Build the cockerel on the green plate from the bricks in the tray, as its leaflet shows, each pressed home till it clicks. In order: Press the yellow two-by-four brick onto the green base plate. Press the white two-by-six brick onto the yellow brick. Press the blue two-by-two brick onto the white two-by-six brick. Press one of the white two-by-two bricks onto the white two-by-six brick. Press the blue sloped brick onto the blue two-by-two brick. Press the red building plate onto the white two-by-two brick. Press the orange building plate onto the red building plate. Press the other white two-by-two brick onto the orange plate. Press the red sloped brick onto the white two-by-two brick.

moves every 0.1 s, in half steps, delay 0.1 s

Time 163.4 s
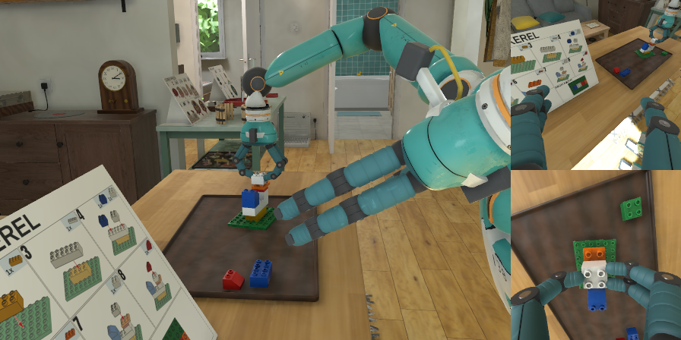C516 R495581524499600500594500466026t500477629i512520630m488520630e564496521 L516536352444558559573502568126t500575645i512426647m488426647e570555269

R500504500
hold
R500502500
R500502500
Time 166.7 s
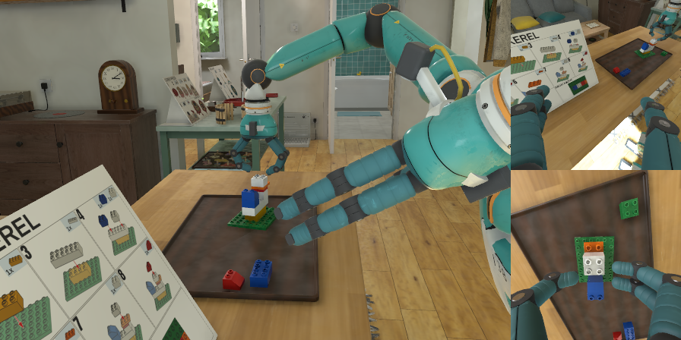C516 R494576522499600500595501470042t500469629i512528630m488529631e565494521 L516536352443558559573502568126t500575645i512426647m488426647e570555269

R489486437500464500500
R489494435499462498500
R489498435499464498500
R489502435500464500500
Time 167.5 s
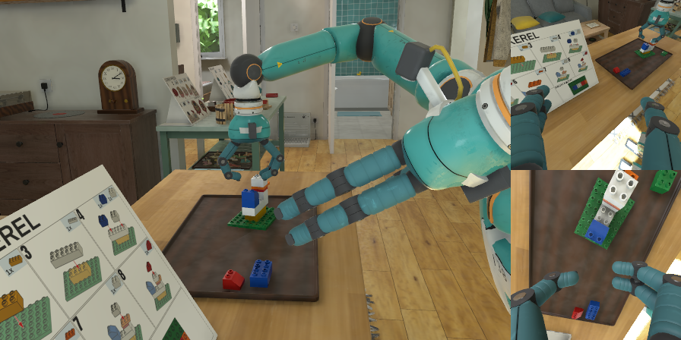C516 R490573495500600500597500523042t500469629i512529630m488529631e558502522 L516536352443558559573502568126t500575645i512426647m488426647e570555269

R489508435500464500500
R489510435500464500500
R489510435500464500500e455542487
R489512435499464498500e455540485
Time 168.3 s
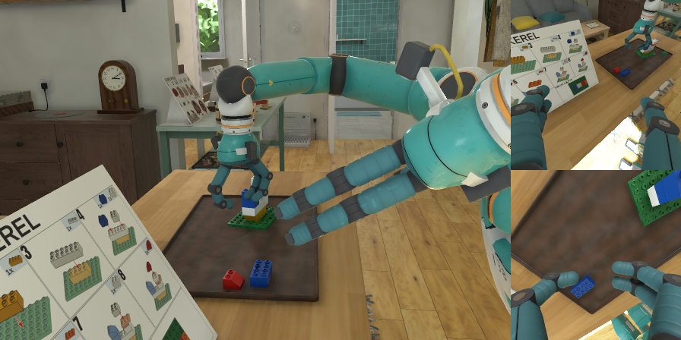C516 R485578466500600500571500570042t500469629i512529630m488529631e540521517 L516536352443558559573503568126t500575645i512426647m488426647e570554269

R489518435498464501500
R489524435500464500500
R489528435500464500500
R489530435500464500500
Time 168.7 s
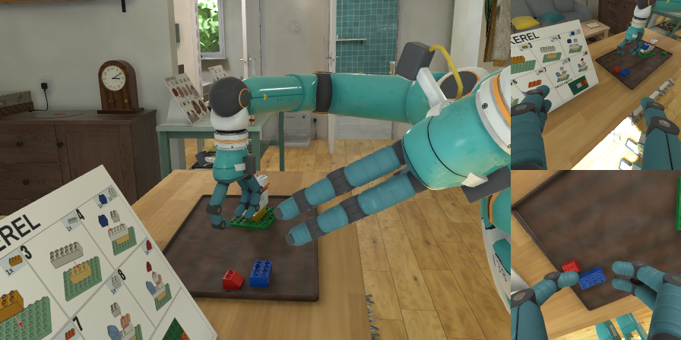C516 R483582452500600500549500587042t500469629i512529630m488529631e530530510 L516536352443558559573502568126t500575645i512426647m488426647e570555269

R491536438500464500500
R493540451498472501500
R495542467498482501500
R499530484
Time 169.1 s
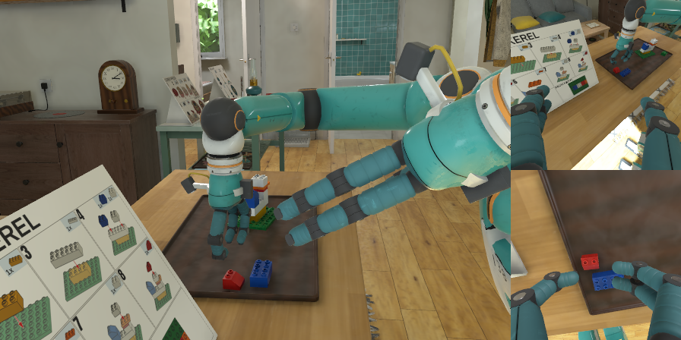C516 R481590439500600500526500596042t500469629i512529630m488529631e522537501 L516536352443558559573502568126t500575645i512426647m488426647e570555269

R501516494500498500500
R500506500
hold
hold
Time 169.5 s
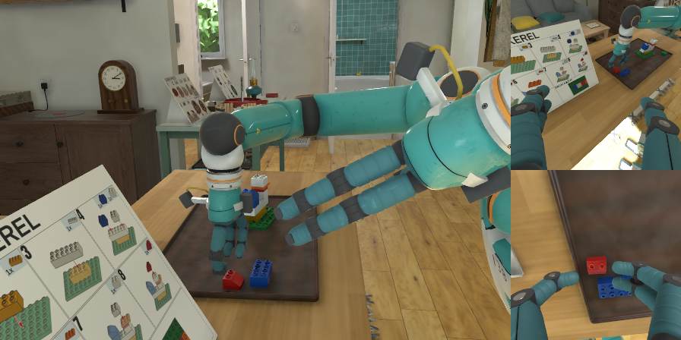C516 R480594437500600500523500597042t500469629i512529630m488529631e521540500 L516536352443558559573502568126t500575645i512426647m488426647e570555269

hold
R500516500
R500530500
R504518499
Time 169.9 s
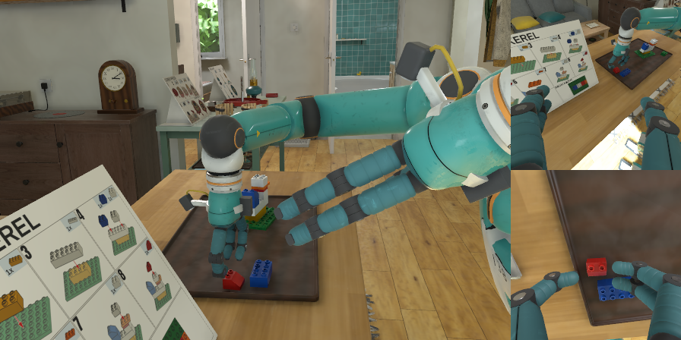C516 R480597437500600500523500597042t500469629i512529630m488529631e521540500 L516536352443558559573502568126t500575645i512426647m488426647e570555269

R504498499
R506506498
R506526498
R504528499
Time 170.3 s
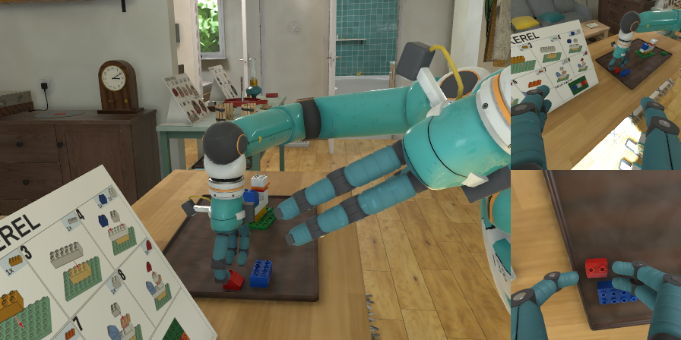C516 R481599437500600500523500597042t500469629i512529630m488529631e522541500 L516536352443558559573502568126t500575645i512426647m488426647e570555269

R501516502
R500506500
hold
hold
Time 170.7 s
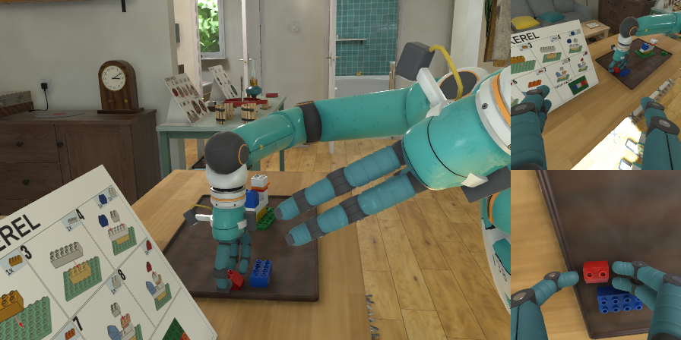C516 R482602437500600500523500597042t500469629i512529630m488529631e522543500 L516536352443558559573502568126t500575645i512426647m488426647e570555269

hold
Rt500506500i500495500m500495499
Rm500495499
Ri500495500m500495500
Rt500503500i500495500m500495500
Ri500495500m500496500
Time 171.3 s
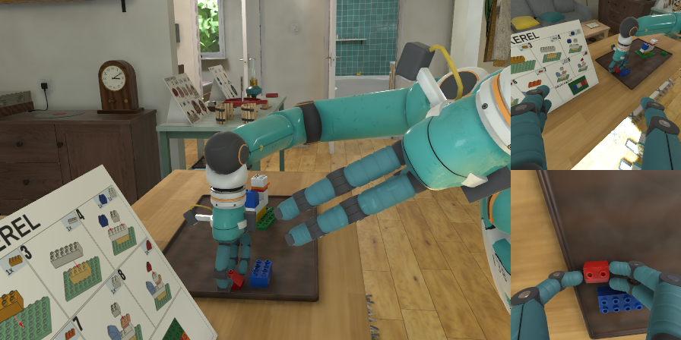C516 R482602437500600500523500597033t500475629i512524630m488524630e522543500 L516536352443558559573502568126t500575645i512426647m488426647e570555269

Rt500502500i500495500m500495500
Rt500497500i500501500m500495500
Rt500499500i500499500m500500501
Rt500506498i500496498m500497499
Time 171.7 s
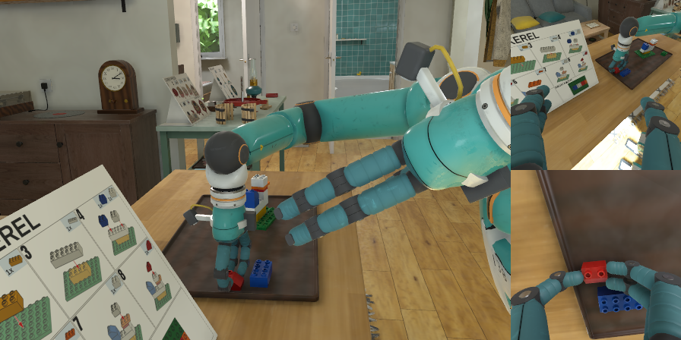C516 R482602437500600500523500597028t500475629i512521631m488520631e522543500 L516536352443558559573502568126t500575645i512426647m488426647e570555269

Rt500512495i500491496m500494496
hold
Rt500510496i500491497m500491496
R499490503
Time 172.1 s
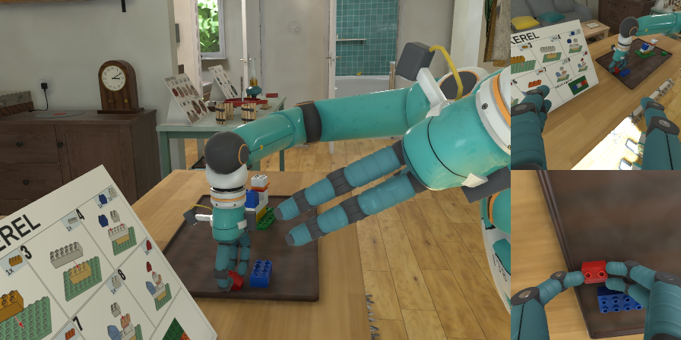C516 R482602437500600500523500597026t500477629i512520630m488520630e522543500 L516536352444558559573502568126t500575645i512426647m488426647e570555269

R502468506500502500500t500510496
R503450522500512500500i500491496
R506444544500524500500t500511495i500490496m500490495
R508448560500532500500
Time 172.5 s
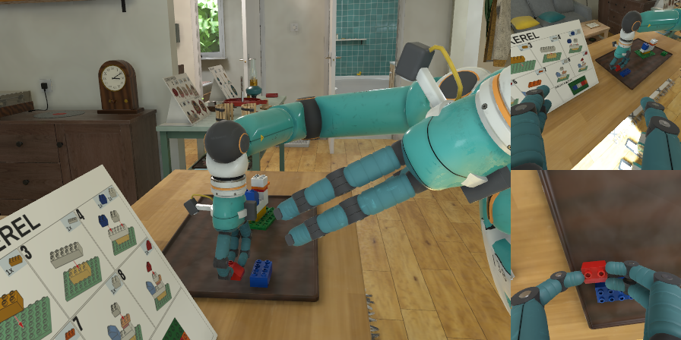C516 R482596439500600500526500596026t500477629i512520631m488520631e523540502 L516536352443558559573502568126t500575645i512426647m488426647e570555269

R510456564500536500500
R509464566500538500500t500512495
R509468566502536499500m500489495
R511470565502536499500i500489495
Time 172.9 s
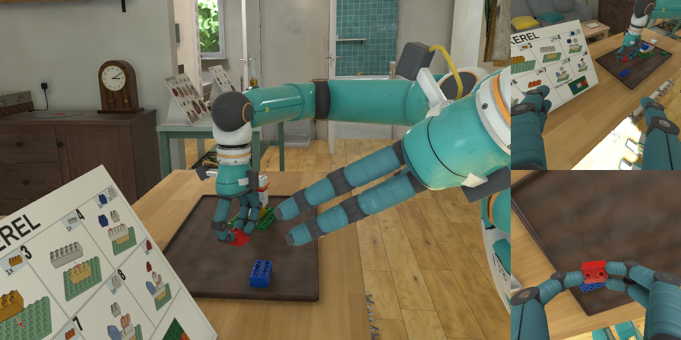C516 R484586453500600500550500586026t500477629i512520631m488520631e531531511 L516536352444558559573502568126t500575645i512426647m488426647e570555269

R510472564500536500500t500512494
R508474565500536500500t500513494
R509476566500536500500m500488494
R511478565500536500500
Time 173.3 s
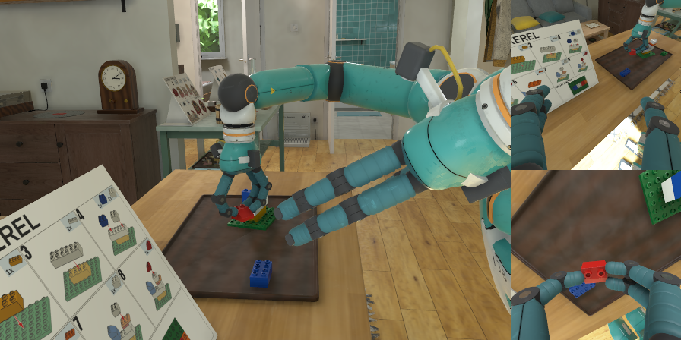C516 R486580467500600500572500570026t500477629i512520631m488520631e541522518 L516536352444558559573502568126t500575645i512426647m488426647e570555269

R511478565500536500500i500488495
R509480566501536497500
R509482566502536499500
R509482566500536500500
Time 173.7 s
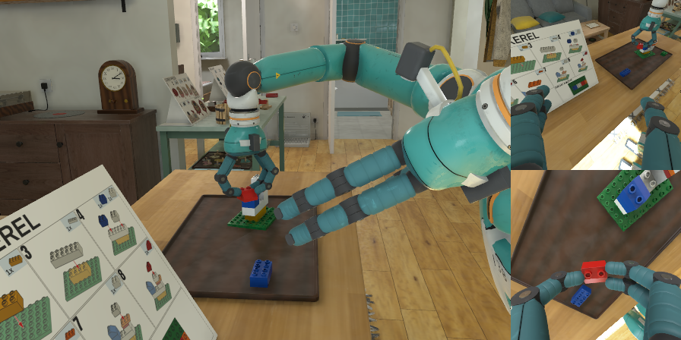C516 R488575481500600500588500548026t500477629i512520631m488520631e551511522 L516536352443558559573502568126t500575645i512426647m488426647e570555269

R511482565500536500500
R511484565500538500500
R510486564500536500500
R508488565500536500500
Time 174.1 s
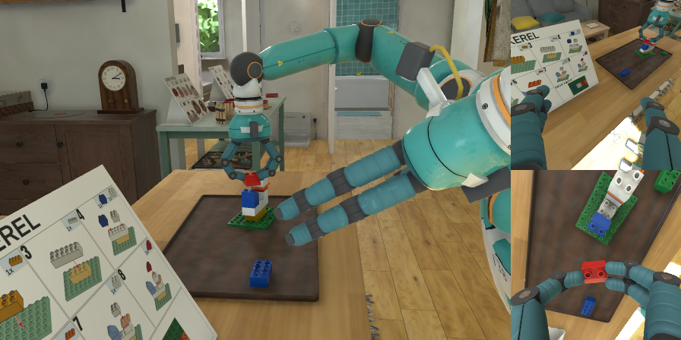C516 R491571497500600500598500519026t500477629i512520631m488520631e561499522 L516536352444558559573502568126t500575645i512426647m488426647e570555269

R509490566500536500500e525478497
R511494565502536499500
R511496565502536499500
R510500564502536499500
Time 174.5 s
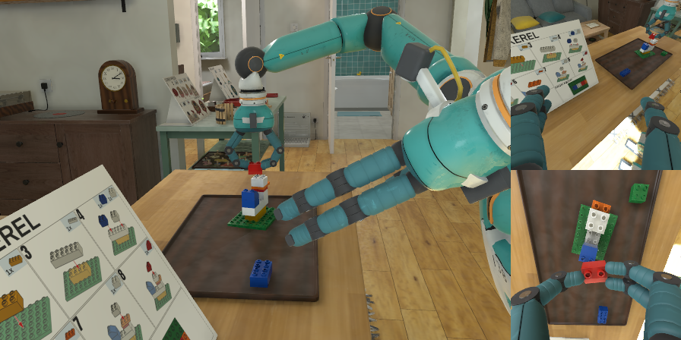C516 R493569509500600500600500495026t500477629i512520631m488520631e565495521 L516536352444558559573502568126t500575645i512426647m488426647e569555269

R509506562501534502500
R507516553501528502500
R506524537500520500500
R502526518500512500500
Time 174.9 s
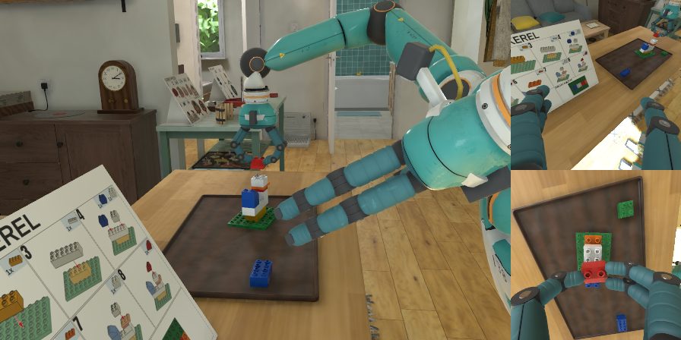C516 R494571522500600500596500471026t500477629i512520631m488520631e567493520 L516536352443558559573502568126t500575645i512426647m488426647e569555269

R500520507
R500510500
hold
hold
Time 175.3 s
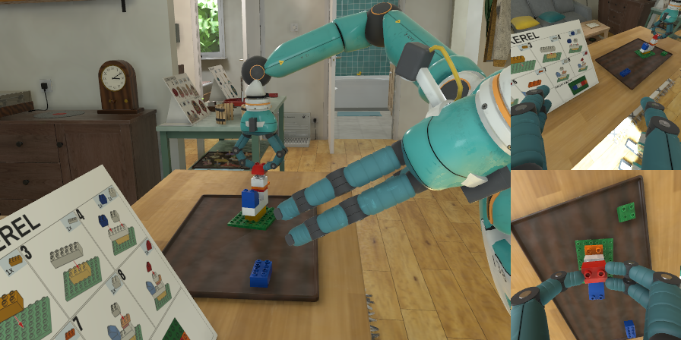C516 R495575525500600500594500466026t500477629i512520631m488520631e566494521 L516536352444558559573502568126t500575645i512426647m488426647e569555269

hold
hold
Rt500514493m500487493
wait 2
R498504501500504500500
R498508501500508500500
R498508501
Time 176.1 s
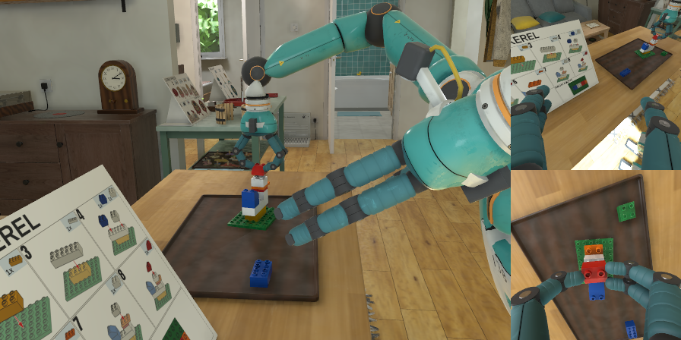C516 R495576525500600500593500464026t500477629i512520631m488520631e566494521 L516536352443558559573502568126t500575645i512426647m488426647e569555269

R498506501
R500504500
R500504500
hold
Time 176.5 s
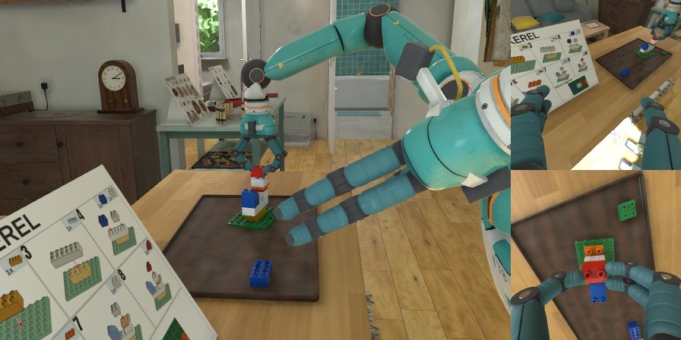C516 R494577525500600500593500463026t500477629i512520631m488520631e565494521 L516536352443558559573502568126t500575645i512426647m488426647e569555269

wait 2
R500498500
R500496500
hold
R502500499
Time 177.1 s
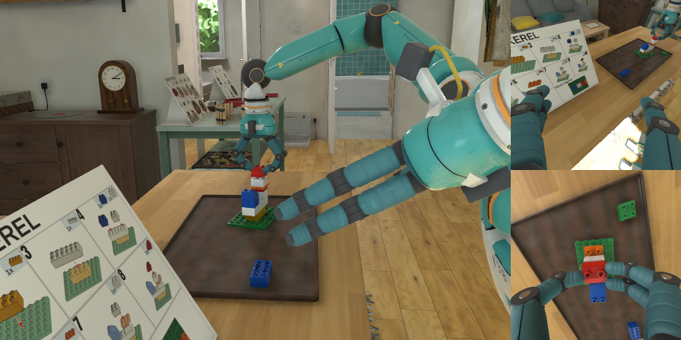C516 R494576525500600500593500463026t500477629i512520631m488520631e565494521 L516536352444558559573502568126t500575645i512426647m488426647e569555269

R502502499
R500504500
hold
R500502500
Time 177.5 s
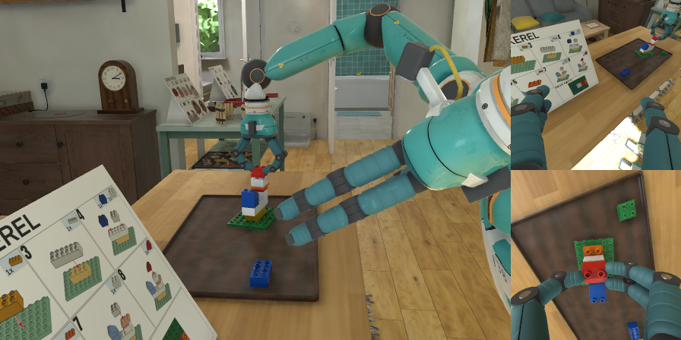C516 R495577525500600500593500463026t500477629i512520631m488520631e565494521 L516536352443558559573502568126t500575645i512426647m488426647e569555269

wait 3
R502510499502500499500
R502516499
R502522499
R502528499501500497500
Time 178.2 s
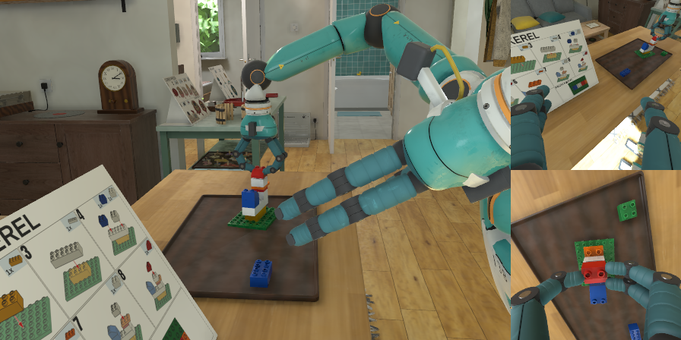C516 R495578525500600501593501463026t500477629i512520630m488520630e565494521 L516536352443558559573502568126t500575645i512426647m488426647e569555269

hold
Rm500488496
R502514499497500499500
R502506499
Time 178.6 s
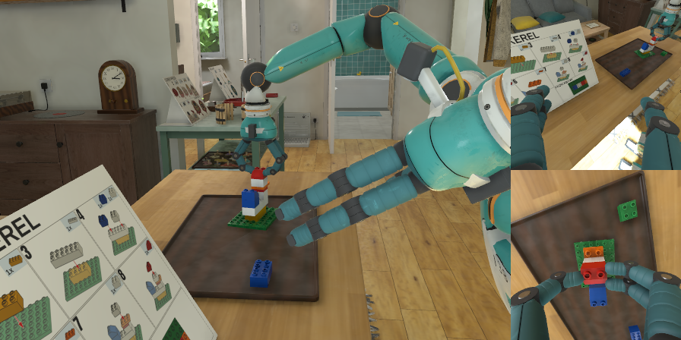C516 R495578525500600502593501463026t500476628i512519630m488519629e565495521 L516536352443558559573502568126t500575645i512426647m488426647e569555269

R500500500497500499500
R500496500
hold
R500498500
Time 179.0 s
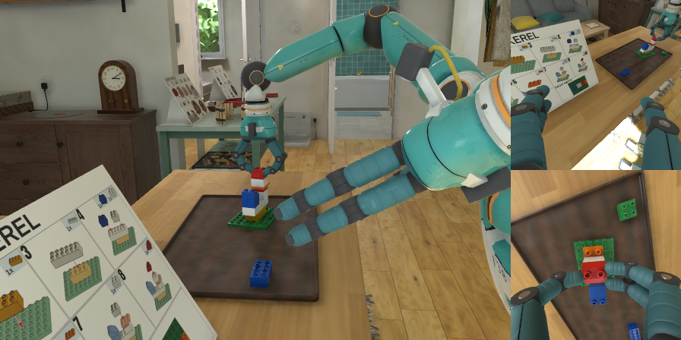C516 R495578525500600500593500463026t500477629i512519630m488519631e565495521 L516536353444558559573502568126t500575645i512426647m488426647e569555269

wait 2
Rt500507497i500494498m500494497
R500500500t500499500i500499500m500499500
Rt500498500i500501500m500502500
Rt500497500i500503500m500503500
Rt500497500i500504500m500505500
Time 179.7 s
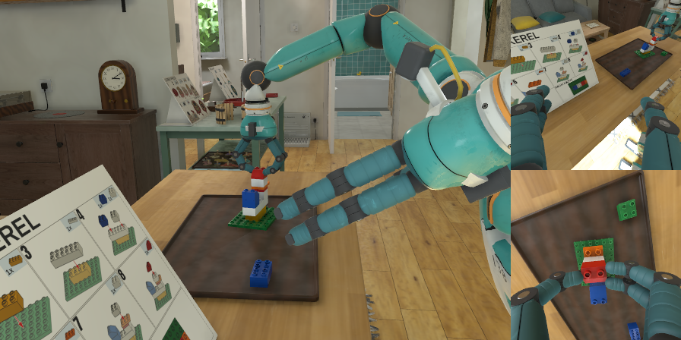C516 R495578525500600500593500463028t500475630i512520631m488520631e565494521 L516536352443558559573502568126t500575645i512426647m488426647e569555269

Rt500494500i500508500m500509500
Rt500496500m500507500
Rt500498500
hold
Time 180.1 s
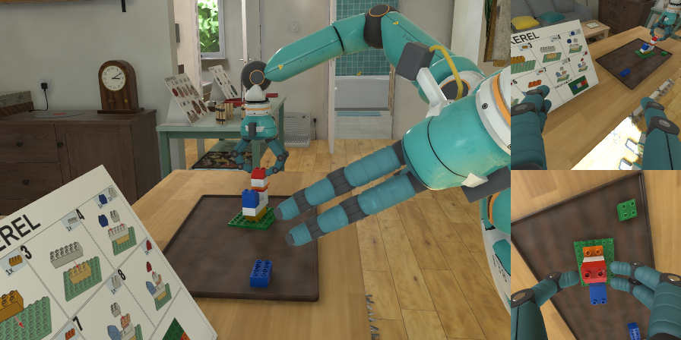C516 R495578525500600500593500463041t500470629i512527631m488528631e565494521 L516536352443558559573502568126t500575645i512426647m488426647e569555269

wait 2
R500498500
hold
R500496500
R500486500
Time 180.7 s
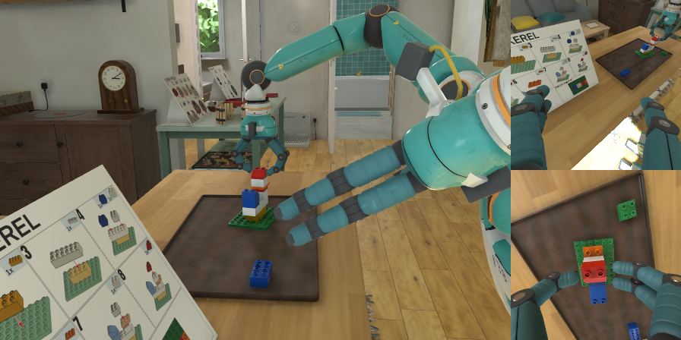C516 R495577525500600500593500463043t500470629i512529631m488529631e565494521 L516536352443558559573502568126t500575645i512426647m488426647e569555269

R500468500
R499460498501500502500
R498462497503500505500
R497468495508500512500
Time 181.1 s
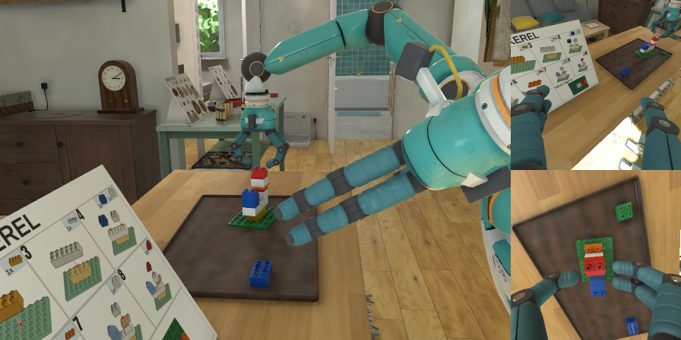C516 R495572525500600500593501463043t500470629i512529631m488529631e566492520 L516536352443558559573502568126t500575645i512426647m488426647e569555269

R494472495515500519500
R492474488519500524500e535466488
R490474485519500528500
R486474483519500528500
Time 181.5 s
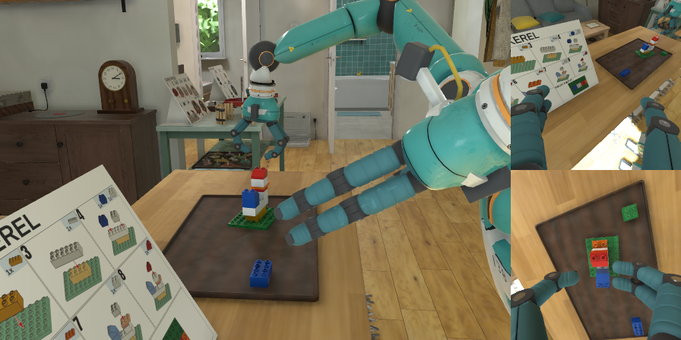C516 R493565523487599510592516464043t500470629i512529631m488529631e572486518 L516536352443558559573502568126t500575645i512426647m488426647e569555269

R482474478521500527500
R479474476522500529500
R475478474520500530500e510480486
R472480470519500528500e502498499
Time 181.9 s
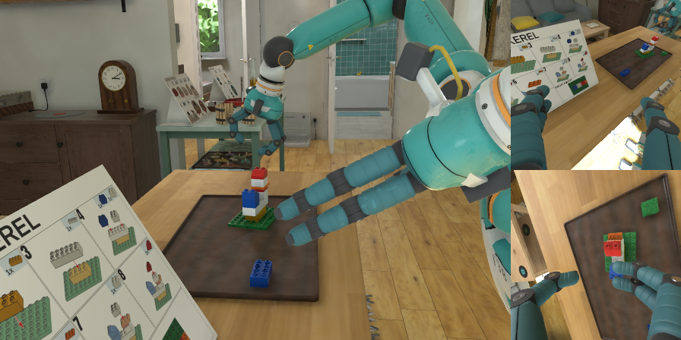C516 R489559519467591525586540468043t500470629i512529631m488529631e577479514 L516536352444558559573502568126t500575645i512426647m488426647e570555269

R467480467519500528500e493508505
R463480464521500527500e482510505
R462482463521500527500
R466484468517500525500
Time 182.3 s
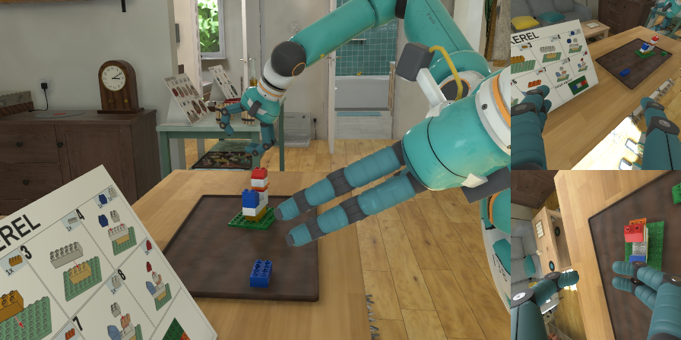C516 R482555513450578538576561476043t500470629i512529631m488529631e576480514 L516536353444558559573502568126t500575645i512426647m488426647e570555269

R476490475511498516500
R486494487507500510500
R494498495
hold
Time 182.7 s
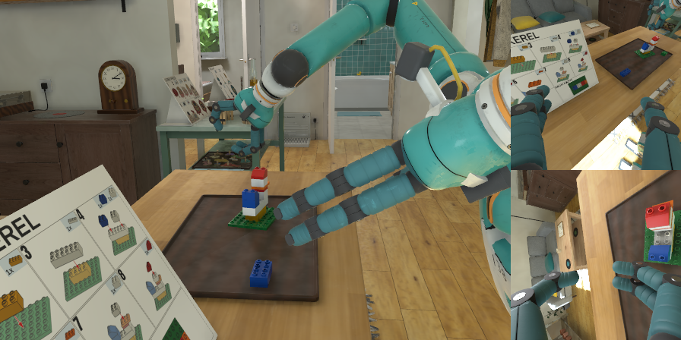C516 R476552507440567545567572482043t500470629i512529631m488529631e570483515 L516536352443558559573502568126t500575645i512426647m488426647e570555269

hold
hold
hold
hold
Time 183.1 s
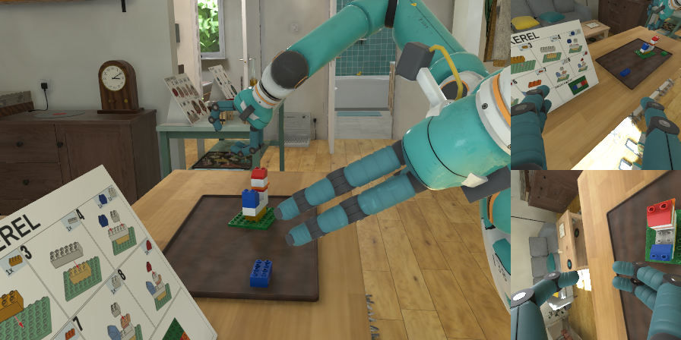C516 R476552507440566545567572482043t500470629i512529631m488529631e570484516 L516536352443558559573502568126t500575645i512426647m488426647e570555269

hold
hold
hold
hold
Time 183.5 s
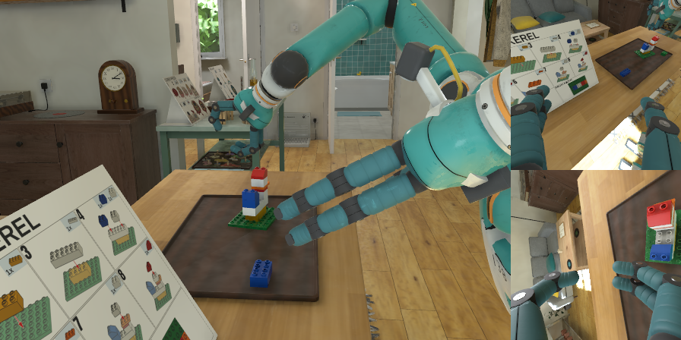C516 R476552507440566545567572482043t500470629i512529631m488529631e570484516 L516536352443558559573502568126t500575645i512426647m488426647e570555269

done
